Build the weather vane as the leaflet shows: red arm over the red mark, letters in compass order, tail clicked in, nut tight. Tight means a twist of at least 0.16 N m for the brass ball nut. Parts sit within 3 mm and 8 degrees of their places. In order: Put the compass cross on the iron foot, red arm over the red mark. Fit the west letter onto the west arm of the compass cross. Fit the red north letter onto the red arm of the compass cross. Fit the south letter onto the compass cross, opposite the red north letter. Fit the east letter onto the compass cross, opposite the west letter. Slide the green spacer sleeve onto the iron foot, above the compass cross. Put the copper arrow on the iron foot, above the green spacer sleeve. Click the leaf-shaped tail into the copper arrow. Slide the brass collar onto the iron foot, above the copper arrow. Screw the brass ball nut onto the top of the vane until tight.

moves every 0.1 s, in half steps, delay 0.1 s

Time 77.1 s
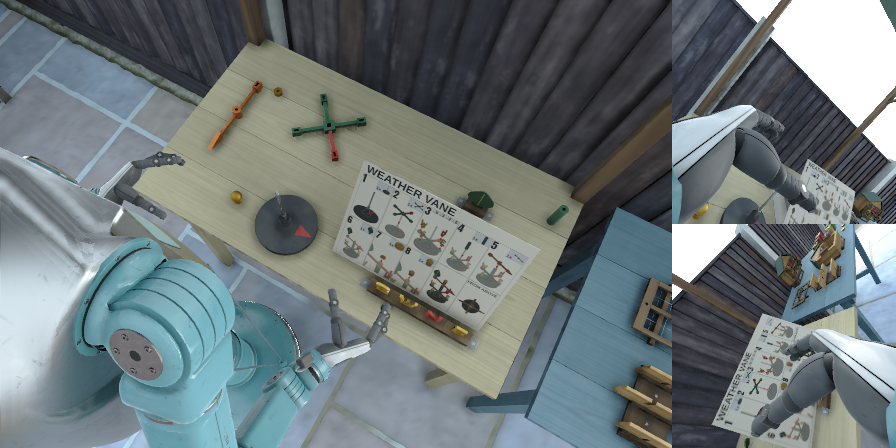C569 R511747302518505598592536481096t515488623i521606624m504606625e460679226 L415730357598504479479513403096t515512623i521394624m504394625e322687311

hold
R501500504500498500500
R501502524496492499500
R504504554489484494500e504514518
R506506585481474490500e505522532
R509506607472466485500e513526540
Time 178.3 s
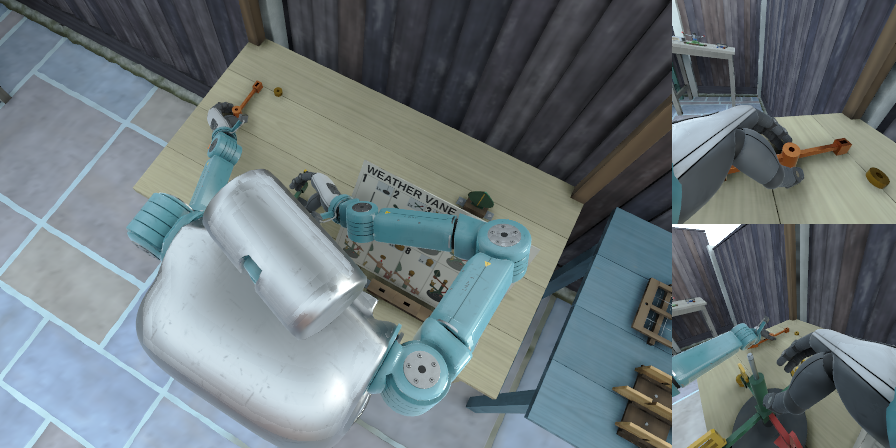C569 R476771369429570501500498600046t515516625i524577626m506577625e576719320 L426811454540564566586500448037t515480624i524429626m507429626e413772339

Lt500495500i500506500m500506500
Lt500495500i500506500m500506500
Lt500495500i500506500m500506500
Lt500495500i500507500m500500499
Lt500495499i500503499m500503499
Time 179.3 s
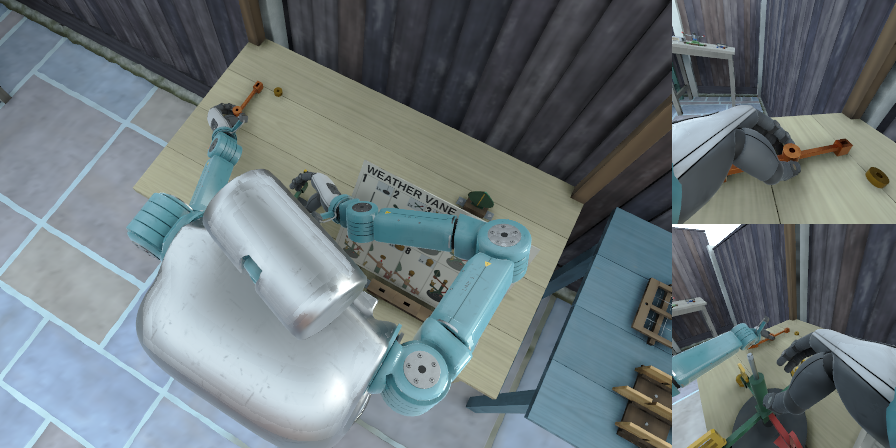C569 R476771369429570501500498600046t515516625i524577626m506577625e576719320 L426811454540564566586500448018t515472624i524439626m506438625e413772339

R533452509500508500500 L502460500500502500500
R545438511498516502500 L507446496500506500500
R556432513498520502500 L526434488500512500500e469496497
R558430512500520502500e535444474 L550430477500516500500e472496494
R560432514500520502500 L569430467500520500500e484498491
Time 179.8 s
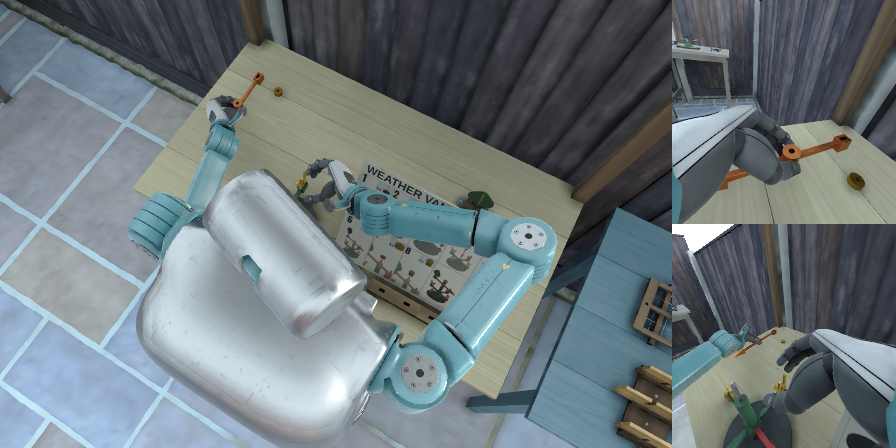C569 R487757372429569509512499599046t515516625i524577626m506577625e583709316 L430798452543565563583500444018t515472624i524439626m505439625e409772338

R563432515500520502500 L580436462502520500500e494500493
R566436514500520502500 L583442460500522498500e501502496
R568440514500520502500 L586444461500522498500e508502500
R571442515498518502500 L588446461500522500500e513502505
R573446515498518502500 L589450458500520500500e518502508
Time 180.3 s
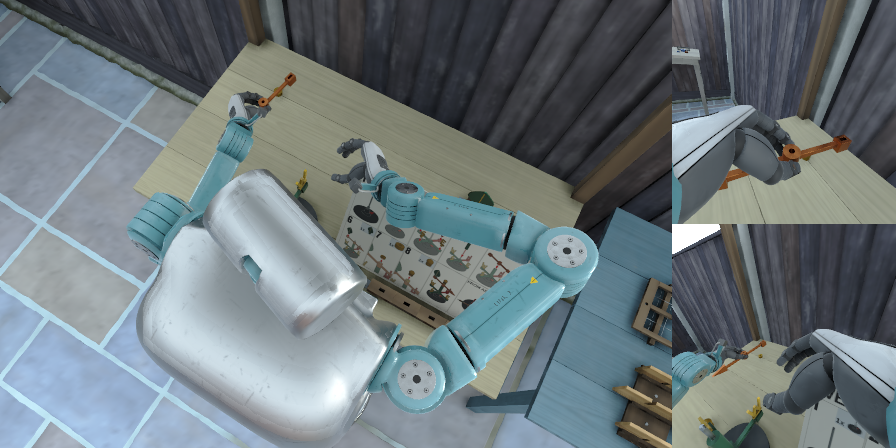C569 R504740376430568522530499595046t515516625i524577626m506577625e591695307 L452782442554564554571499429018t515472624i524439626m505440625e408772337

R568454514500516500500 L582454462500520498500
R556464513500512500500 L569460469500516498500
R539476510500508500500 L546472478500512500500
L520486490
hold
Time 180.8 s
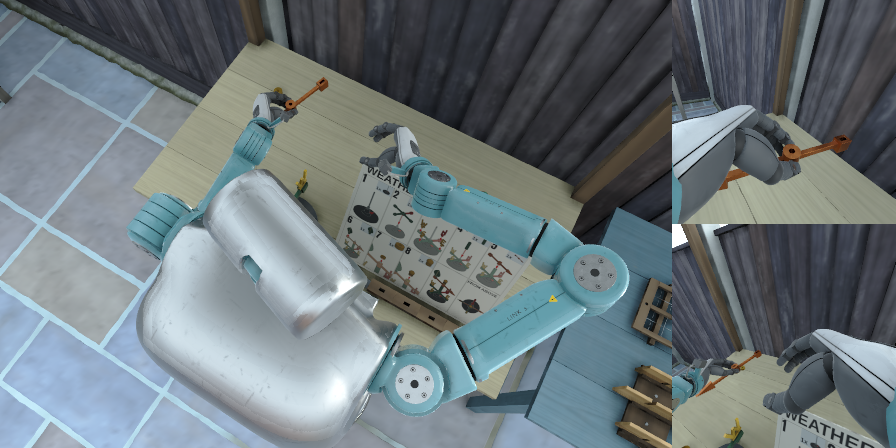C569 R519730380432567530540500592046t515516625i524577626m506577625e596686297 L470773434561564546560499420018t515472624i524439626m505440625e413772339

L500500500
R500500500
L500500500
B498497506
B496492516
B493487527
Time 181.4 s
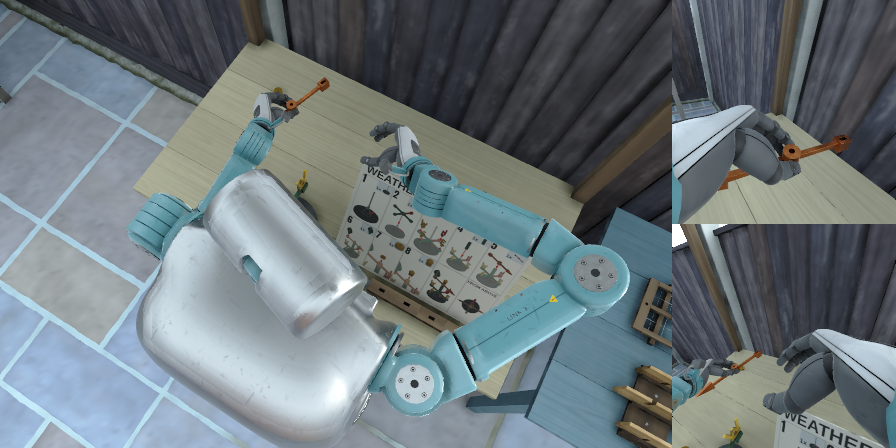C569 R518730380432568529540500592046t515516625i524577626m506577625e596685297 L469773433561564546560499420018t515472624i524439626m505440625e413772338

B490481538
B487475548
B486471557
B484467564
B483464570
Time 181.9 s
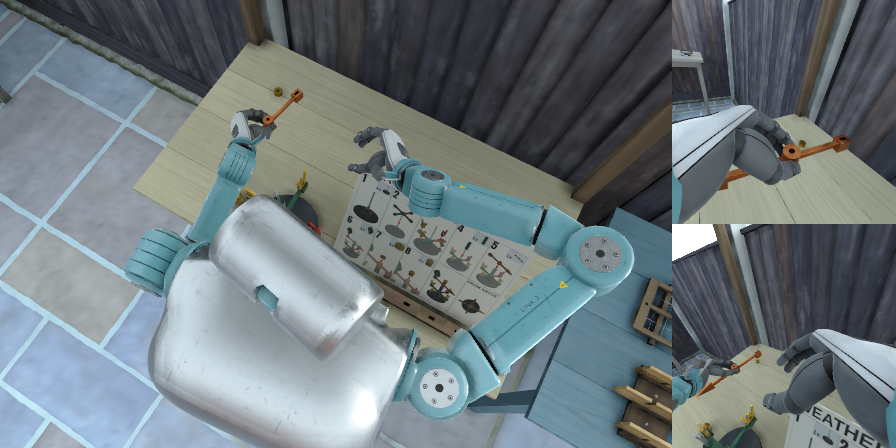C569 R510730375429568518525500597046t515516625i524577626m506577625e600685306 L453773420553564555572499431018t515472624i524439626m505440625e413772318

B482462574
B482461577
B482460578
B482461577
B482462574
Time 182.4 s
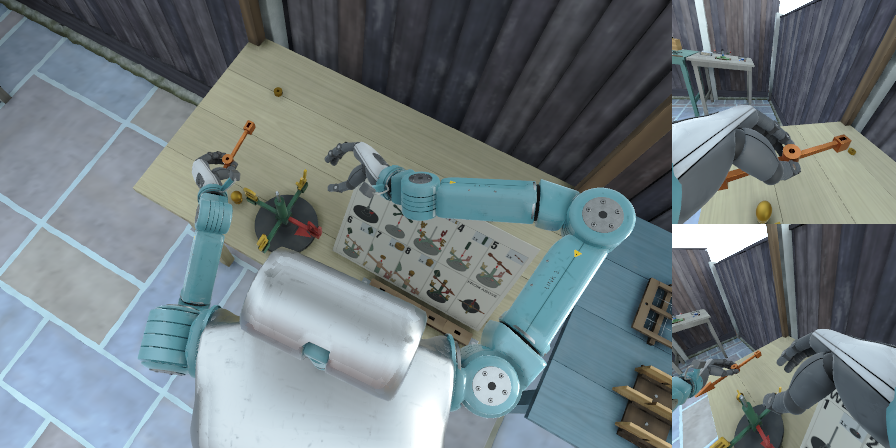C569 R497730364426568498497500600046t515516625i524577626m506577625e603685323 L430773391536564568589499454018t515472624i524439626m505440625e420772282

B483464570
B485467564
B487471557
B488476548
Lt502474490 B490481539
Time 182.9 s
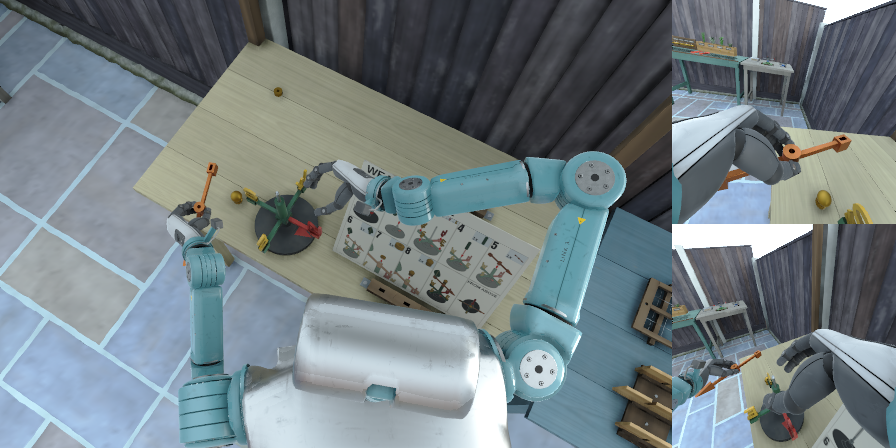C569 R490730351429568479471500596046t515516625i524577626m506577625e602685338 L417773360517564575598499478018t515472624i524439626m505440625e435772252

B493486528
B496492517
B498497506
hold
hold
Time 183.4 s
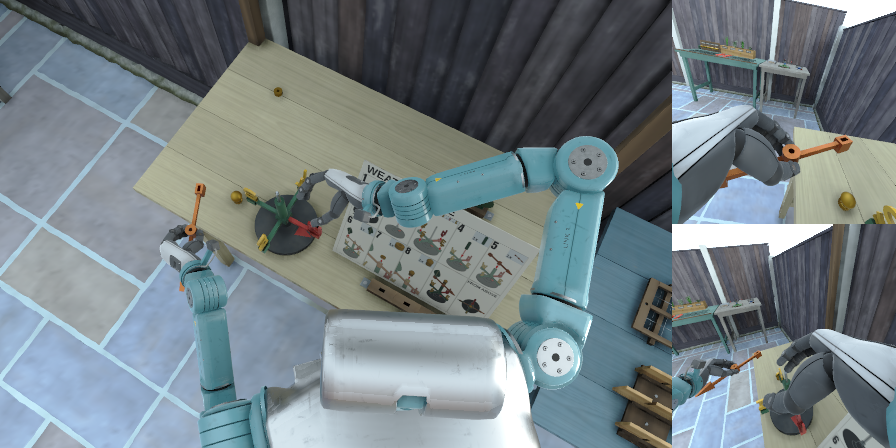C569 R487730346432568472462500593046t515516625i524577626m506577625e601685344 L415773348510564576599499487018t514472624i524439626m505439625e443772242

hold
R503498503 L504496501
R515488521500504500500 L522486509500506500500
R530476543500508502500 L547474517500510500500
R545470566498512502500 L571462526500516500500
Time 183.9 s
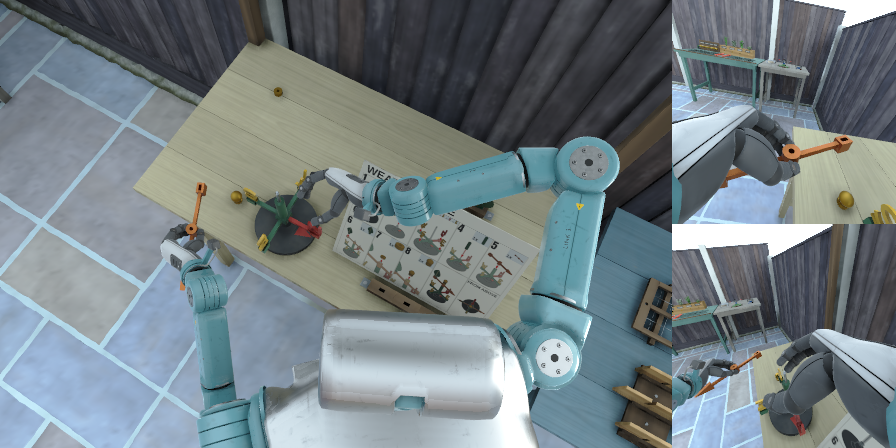C569 R488729348431568473463500593046t515516625i524577626m506577625e602685343 L416772349511564576599499486018t514472624i524439626m505439625e443772243

R554472580498514502500 L584454531500518500500e511500543
R558478588498514502500 L589452534500520500500e494494548
R560486589500512502500e536482478 L587452534500520500500e485488552
R562498589500510502500 L587452534500520500500e492486557
R562510587500510502500 L590454536500522498500e489482562
